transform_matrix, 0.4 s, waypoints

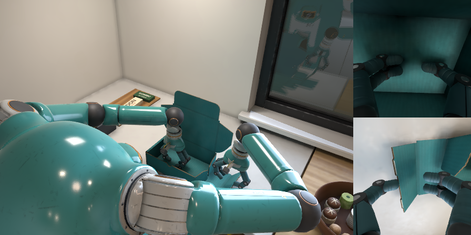R 465 -211 60, 0 18 -98, 7 98 18, 39, tips 0 -30 129, 12 26 130, -12 26 131. L 488 36 2, 0 0 -100, 6 100 0, 30, tips 0 24 129, 12 -23 130, -12 -23 130. Base. Camera -271 -451 847, 70 44 -56, 53 -85 1
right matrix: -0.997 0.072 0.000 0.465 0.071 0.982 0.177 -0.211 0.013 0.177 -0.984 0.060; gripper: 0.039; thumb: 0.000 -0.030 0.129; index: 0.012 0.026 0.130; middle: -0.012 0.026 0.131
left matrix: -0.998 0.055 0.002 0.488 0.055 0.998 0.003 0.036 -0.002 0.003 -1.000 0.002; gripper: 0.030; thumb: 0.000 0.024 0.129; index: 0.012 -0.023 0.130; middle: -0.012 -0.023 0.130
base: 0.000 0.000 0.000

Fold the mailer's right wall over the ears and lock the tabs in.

right matrix: -0.997 0.071 0.007 0.469 0.069 0.943 0.325 -0.167 0.017 0.324 -0.946 0.066; gripper: 0.031; thumb: 0.000 -0.021 0.127; middle: -0.012 0.027 0.131
left matrix: -0.999 0.054 -0.005 0.487 0.054 0.999 0.008 0.036 0.006 0.008 -1.000 -0.007; gripper: 0.041; thumb: 0.000 0.027 0.131; index: 0.012 -0.031 0.135; middle: -0.012 -0.030 0.135
